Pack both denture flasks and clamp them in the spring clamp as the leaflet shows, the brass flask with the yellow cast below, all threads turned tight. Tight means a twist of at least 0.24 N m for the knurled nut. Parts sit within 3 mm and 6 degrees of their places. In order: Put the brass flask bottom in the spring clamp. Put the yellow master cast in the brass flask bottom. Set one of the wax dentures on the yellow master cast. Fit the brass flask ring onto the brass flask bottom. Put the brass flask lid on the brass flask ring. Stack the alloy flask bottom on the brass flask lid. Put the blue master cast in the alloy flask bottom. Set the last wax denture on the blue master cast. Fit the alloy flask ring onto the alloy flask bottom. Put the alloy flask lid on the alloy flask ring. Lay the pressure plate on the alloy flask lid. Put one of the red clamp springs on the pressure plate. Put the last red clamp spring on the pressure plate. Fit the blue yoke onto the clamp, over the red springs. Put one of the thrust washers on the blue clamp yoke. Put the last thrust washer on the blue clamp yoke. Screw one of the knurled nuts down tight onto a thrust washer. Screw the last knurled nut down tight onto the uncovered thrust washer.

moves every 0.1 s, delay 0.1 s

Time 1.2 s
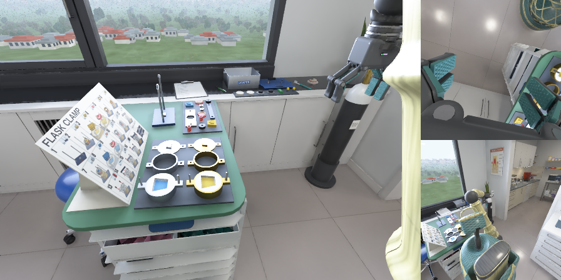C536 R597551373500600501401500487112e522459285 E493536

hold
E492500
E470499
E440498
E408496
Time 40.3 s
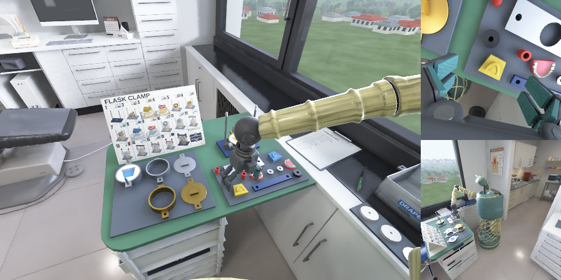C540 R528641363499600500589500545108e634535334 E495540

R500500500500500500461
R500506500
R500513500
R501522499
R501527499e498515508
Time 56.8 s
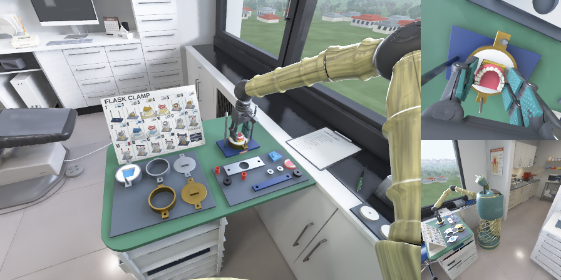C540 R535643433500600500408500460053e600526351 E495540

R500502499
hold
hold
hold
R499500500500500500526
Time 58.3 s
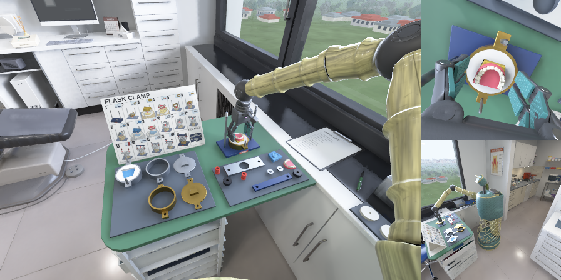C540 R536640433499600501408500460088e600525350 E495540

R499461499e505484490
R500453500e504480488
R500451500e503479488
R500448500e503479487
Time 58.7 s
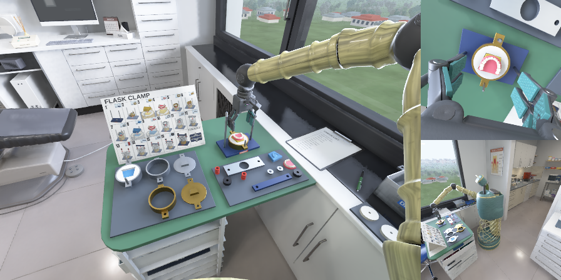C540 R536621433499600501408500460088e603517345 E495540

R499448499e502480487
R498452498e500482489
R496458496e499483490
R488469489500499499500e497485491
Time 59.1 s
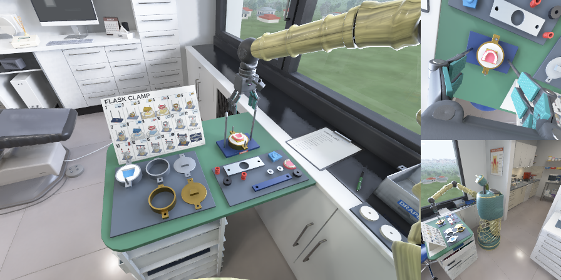C540 R535600432499600501408500460088e604508339 E495540

R479480480500498499500
R471492471499497500500
R466501466499496500500
R464508464500494500500e491491498
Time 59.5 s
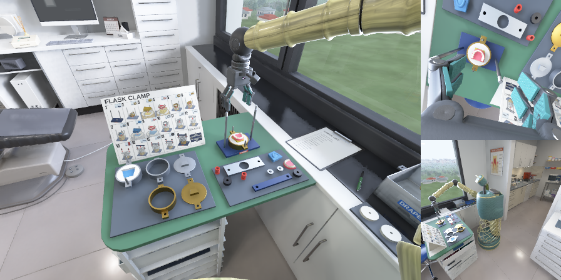C540 R523595420500600501410500456088e600501336 E495540

R464513464500493500500e492495500
R465515465500492500500e489496502
R466516465499492500500e487496503
R466518466499492501500e485497504
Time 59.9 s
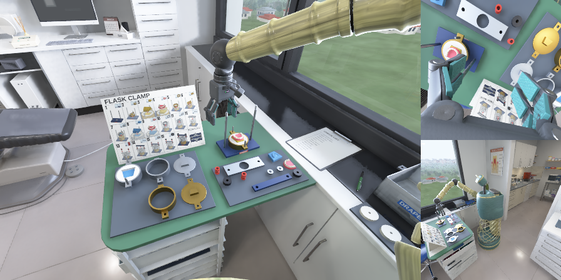C540 R507602405501600501416501446088e595499336 E495540

R466520466500492501500e483499505
R466520466500493500500e481500507
R467520466499493500500
R466522466499492501500
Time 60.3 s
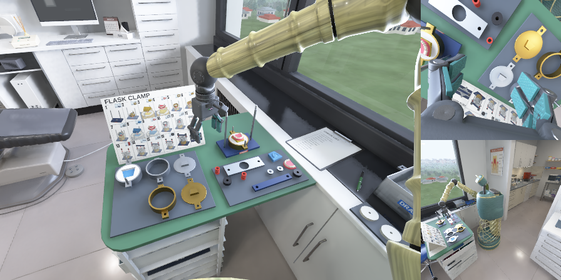C540 R492611389500600501423501436088e586498339 E495540

R467522467500492501500
R468523467500492500500e474503509
R468523467500492500500
R468524468499492501500
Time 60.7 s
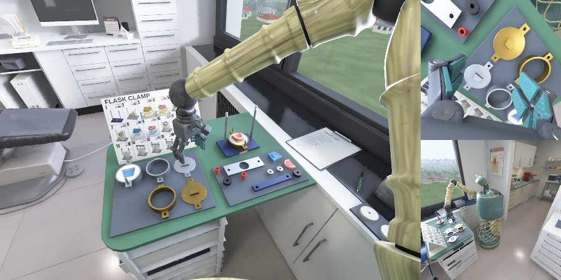C540 R478621375500600501431501427088e573499343 E495540

R468524468499493501500
R468525468500494500500e465506508
R469525468500495500500e464508508
R471525470500496501500
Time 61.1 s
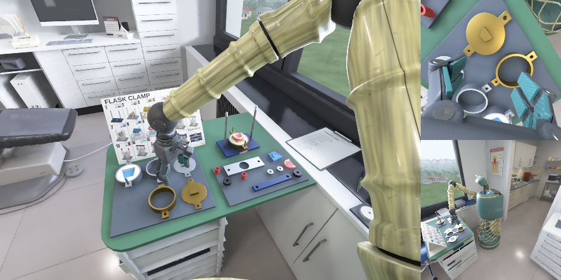C540 R464632361501600501439501421088e557501346 E495540

R475522475500498501500
R483516483
R490511490
R496505496
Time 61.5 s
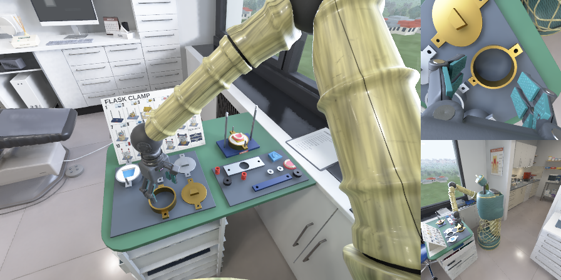C540 R456640353500600501440501420088e545503347 E495540

hold
R500500500500499500500
hold
hold
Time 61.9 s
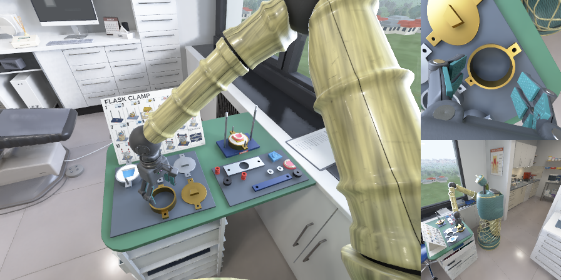C540 R455641352500600501441501419088e544503347 E495540

R500505500500500500524
R500510500e498507505
R500514500
R500516500
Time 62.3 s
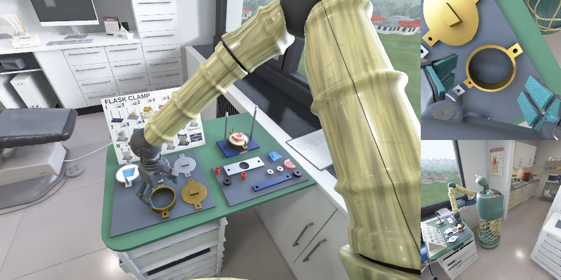C540 R455646352500600501441501419112e543506348 E495540

R499516499
R499516499
R500517500
R500517501e495511506
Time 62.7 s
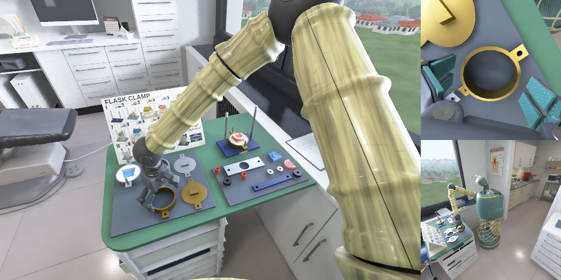C540 R455652352500600501441501419112e539509350 E495540

R500513500e497510505
R500509500e497505502
R500504499e498502501
Re499500500
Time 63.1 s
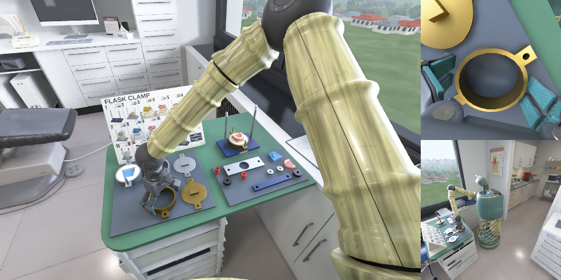C540 R455656352500600501441501419112e537512352 E495540

hold
R500500500
R500500500500500500460
R500500500500500500460
R500500500500500500460
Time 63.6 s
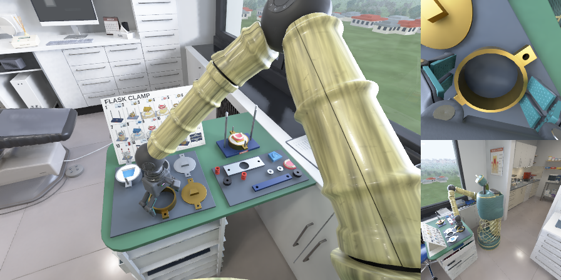C540 R455657352500600501441501419106e537512351 E495540

R500500500500500500460
R500500500500500500490
R500500500500500500490
R500500500500500500490
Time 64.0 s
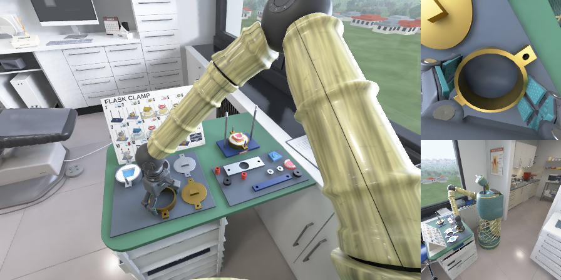C540 R455657352500600501441500419098e538512352 E495540

hold
hold
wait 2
R500493500
R501484500
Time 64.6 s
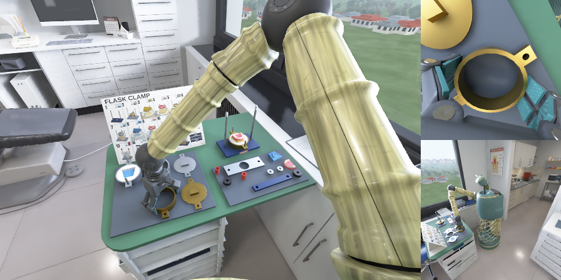C540 R455656352500600501441501419098e538511351 E495540

R504472504
R509462510e528484493
R518460519e540487495
R526462526
